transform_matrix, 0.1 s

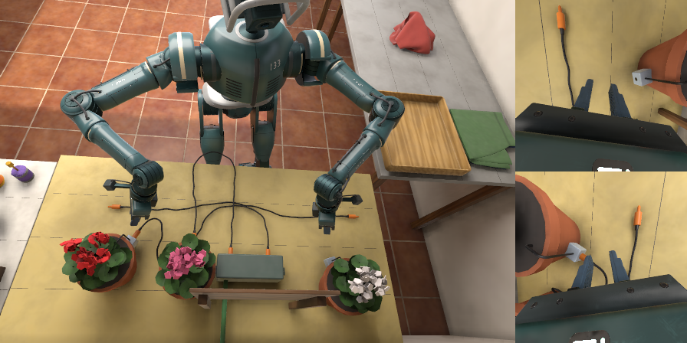R 454 -416 81, 21 -40 -89, -98 -10 -18, 30. L 576 188 85, 29 24 -93, 90 -40 18, 30. Base. Camera 778 -193 966, -43 19 -88, 18 98 12
right matrix: 0.013 -0.978 0.208 0.454 -0.914 -0.096 -0.395 -0.416 0.407 -0.185 -0.895 0.081; gripper: 0.030
left matrix: 0.325 0.900 0.290 0.576 0.887 -0.397 0.236 0.188 0.328 0.180 -0.927 0.085; gripper: 0.030
base: 0.000 0.000 0.000

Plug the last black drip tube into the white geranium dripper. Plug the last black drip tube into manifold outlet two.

right matrix: -0.024 -0.987 0.160 0.444 -0.906 -0.047 -0.421 -0.422 0.423 -0.155 -0.893 0.085
left matrix: 0.304 0.915 0.267 0.572 0.889 -0.373 0.267 0.200 0.344 0.156 -0.926 0.087
base: 0.000 0.000 0.001
